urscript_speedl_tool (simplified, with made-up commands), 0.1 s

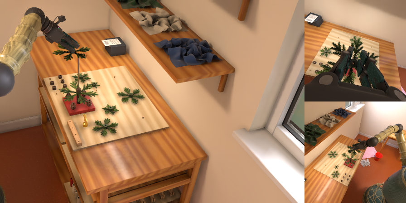R -283 887 1535, 64 71 31, 44 0 -90, 22. Camera 2084, 7 61 79, 99 -12 0

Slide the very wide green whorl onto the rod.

speedl(in_tool([0.058, 0.043, 0.057, 0.00, 0.00, 0.00]), a=5)
rq_move(255)
